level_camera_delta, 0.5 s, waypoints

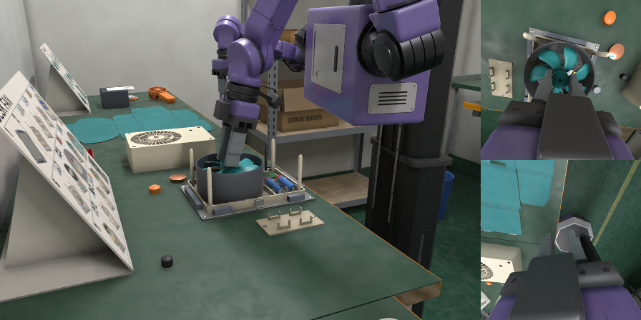R -42 245 1361, 0 100 0, 75 0 67, 31. L -28 275 817, -22 97 -9, -39 0 92, 35. Base. Camera 1163, 0 32 95, 100 1 0

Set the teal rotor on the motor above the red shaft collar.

R500500500500501500500 L500514500500499499465 B500500500
